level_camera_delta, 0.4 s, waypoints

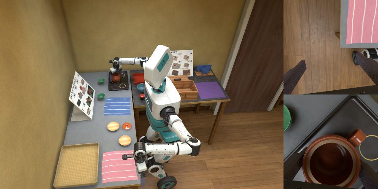R -288 1388 1889, -13 98 16, 74 -1 68, 109. L -7 1206 657, 0 100 0, -25 0 97, 128. Base. Camera 2227, 0 65 76, 100 0 0

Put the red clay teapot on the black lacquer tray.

R498514500500503501516 L500500500 B500500500
